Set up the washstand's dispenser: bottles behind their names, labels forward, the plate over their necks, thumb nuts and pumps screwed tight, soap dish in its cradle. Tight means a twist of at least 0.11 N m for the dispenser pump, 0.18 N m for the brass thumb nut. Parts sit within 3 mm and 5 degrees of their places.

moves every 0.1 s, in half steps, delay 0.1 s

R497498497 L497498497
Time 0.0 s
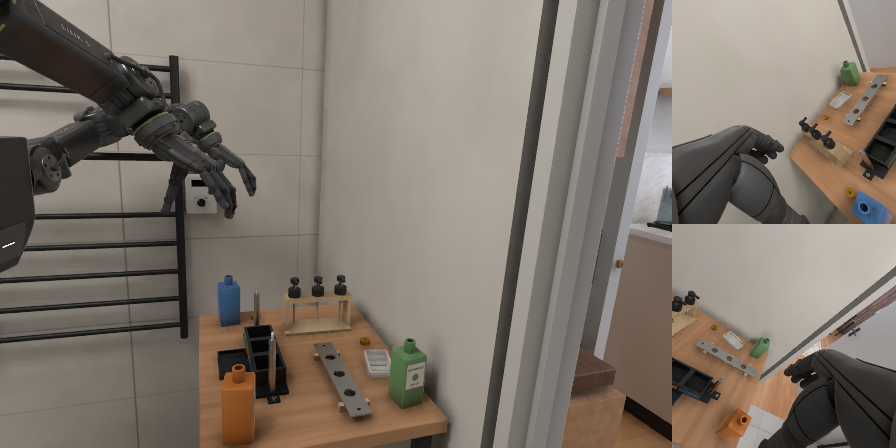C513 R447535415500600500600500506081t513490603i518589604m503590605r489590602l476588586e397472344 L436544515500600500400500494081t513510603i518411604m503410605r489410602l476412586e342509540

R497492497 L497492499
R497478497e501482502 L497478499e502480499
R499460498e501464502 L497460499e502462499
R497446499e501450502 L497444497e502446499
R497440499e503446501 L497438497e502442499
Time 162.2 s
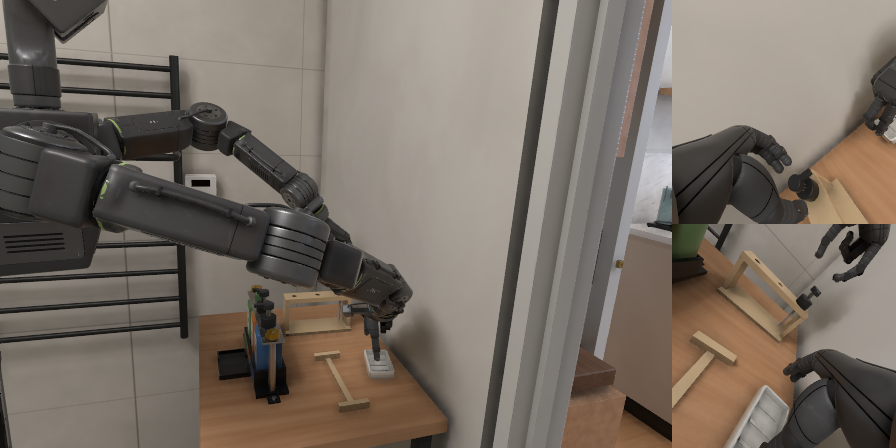C513 R525616463506600506493494600081t513490603i520589604m505590605r492534555l482533550e484540385 L504585507499600499407498464038t513486604i520436605m505435605r492466555l482468550e419507523

hold
L501508504502488499500
hold
hold
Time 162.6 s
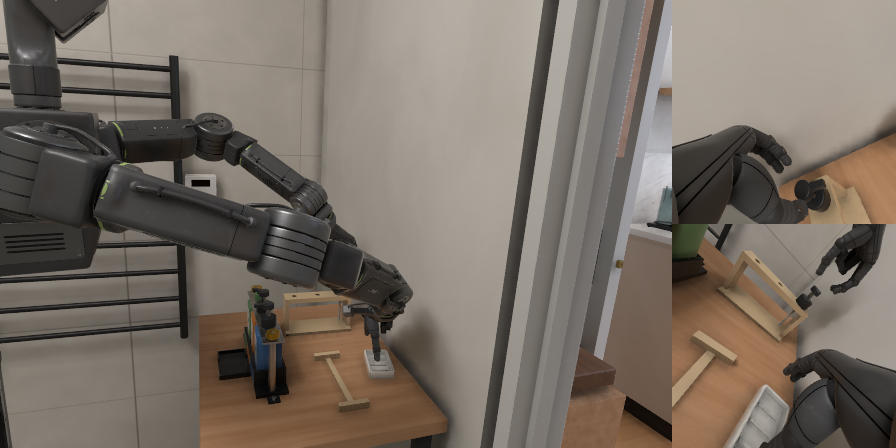C513 R525616463506600506492494600081t513490603i520589604m505590605r492534555l482533550e484540385 L507588510500600500416500445038t513486604i520436605m505435605r492466555l482468550e422511520

hold
hold
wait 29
L498512501t500494500i500504500m500505500
L496524501
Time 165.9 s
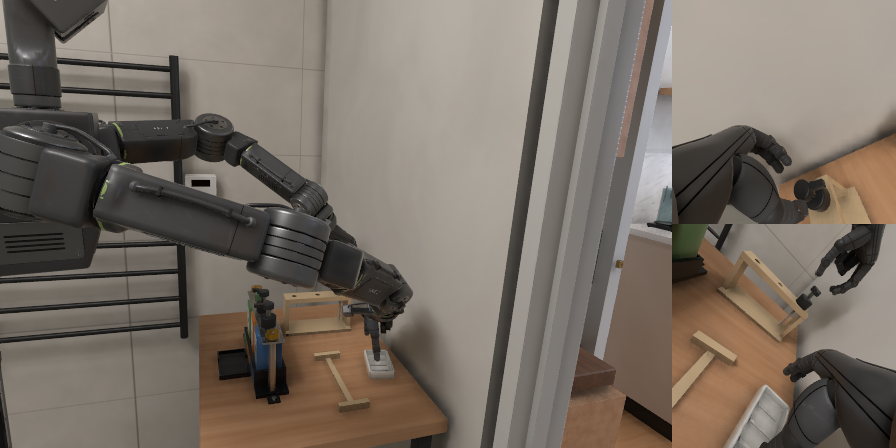C513 R525616463506600506492494600081t513490603i520589604m505590605r492534555l482533550e484540385 L507589510500600500417500445038t513486604i520436605m505435605r492466555l482468550e422512520

L496536499502500499500t500495500i500504500m500505500
L496536499t500496500i500504500m500505500
L496528499t500496500i500504500m500505500
Lt500496500i500504500m500505500
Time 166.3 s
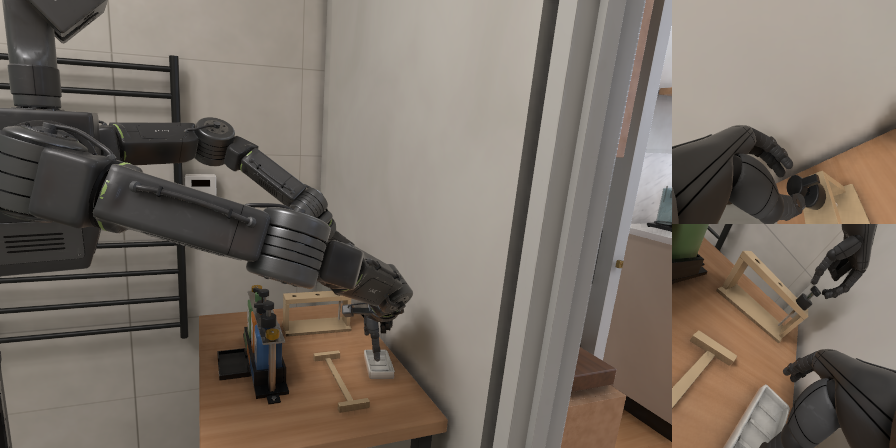C513 R525616463506600506492494600081t513490603i520589604m505590605r492534555l482533550e484540385 L507593510500600500417500445026t513480604i520441605m505442605r492466555l482468550e423514519

Lt500496500i500504500m500505500
Lt500496500i500504500m500505500
Lt500501500i500504500m499500500
Li500504501m500499500
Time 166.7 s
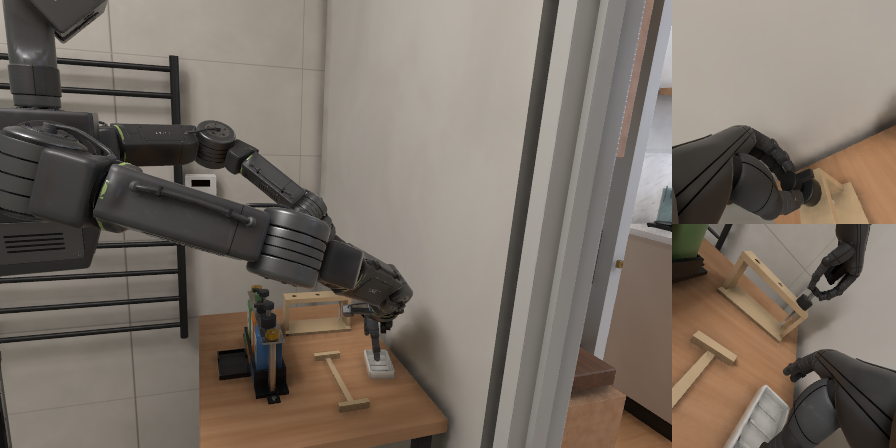C513 R525616463506600506492494600081t513490603i520589604m505590605r492534555l482533550e484540385 L507595510500600501417500445017t513476605i520446605m505447606r492466555l482468550e423516519

Lt500494499i500501500m500503499
Lt501486496i500503498m500507497r500500498l500499498
Lt501486496l501500498
Lt501486496i499505498m500507497r500500497l501500498
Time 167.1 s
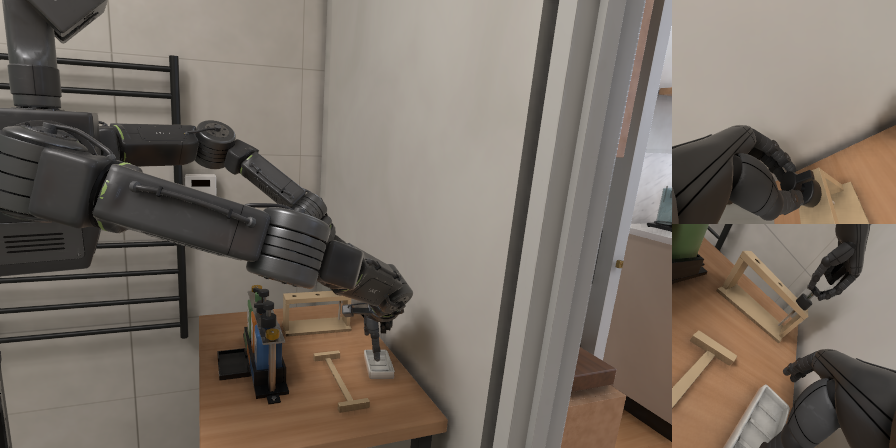C513 R525616463506600506492494600081t513490603i520589604m505590605r492534555l482533550e484540385 L507595510500600501417500445016t513475604i520447605m505448605r492466555l482467550e423516519

L497496499t501486496i499506498m500508497l501500498
L497488499r500500498
L497468499t501485495i499507498r500500498l500500498
L498444501r500500498l500500498
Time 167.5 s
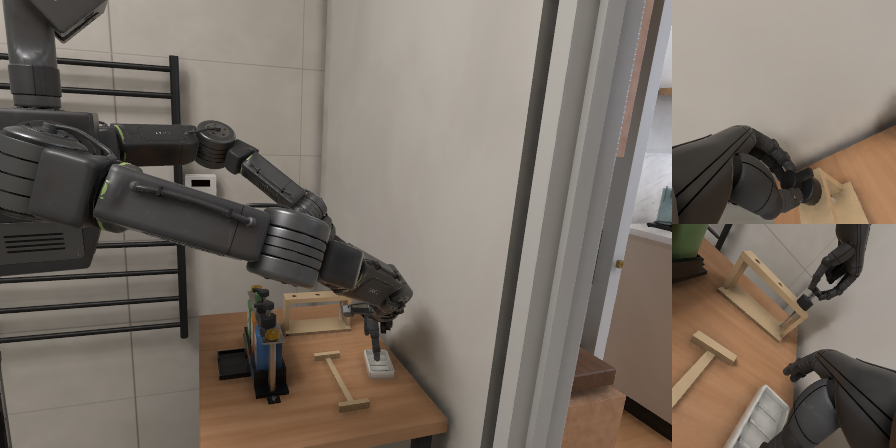C513 R525616463506600506492494600081t513490603i520589604m505590605r492534555l482533550e484540385 L507595510500600501417500445015t513474604i520447605m506448605r492466552l483467547e423516519

L496412501m499509497r500500498e491448505
L496388499500502500500t501484495r500500498l500500498
L487382492500508500500m499509496r499500498
L475388483500520500500t502483494i498508498m500510496l500499499
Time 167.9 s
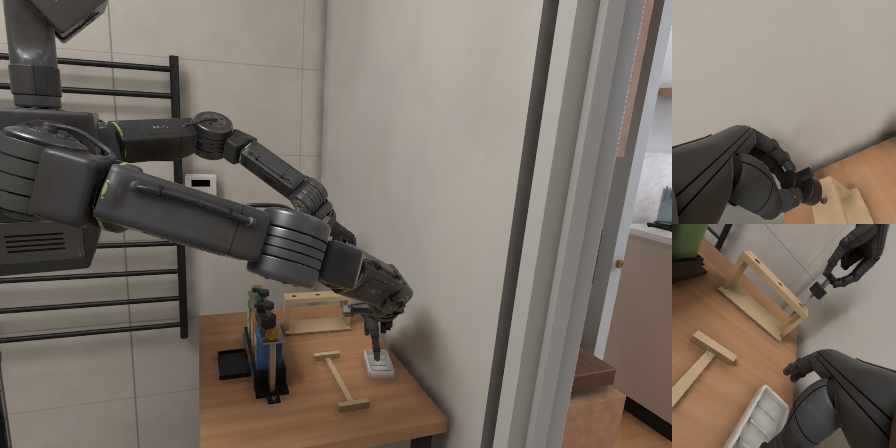C513 R525616463506600506492494600081t513490603i520589604m505590605r492534555l482533550e484540385 L507584511500600501417500445014t513474604i520447605m505448605r492466550l482467545e421509521

L449402466500546500500t502481493i498509497m500510495r500499499l500499499
L420416448499572503500r500499499e422446552
L398432432499592503500r500499499l500499499e407458562
L383446424499604503500r500499499e405468558
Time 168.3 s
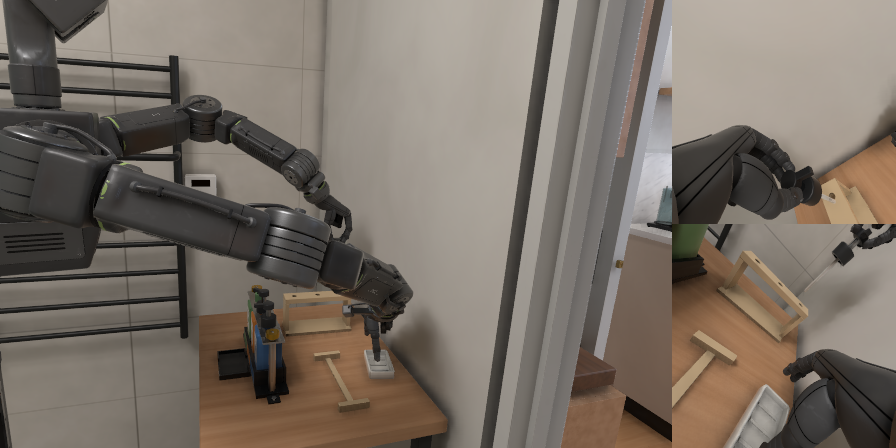C513 R525616463506600506492494600081t513490603i520589604m505590605r492534555l482533550e484540385 L501568506500600501408500461014t514474604i519447605m505448605r492465548l482466543e413499526

L379458419498608501500
L377468418498612501500
L378476416498612501500
L379484417498612501500
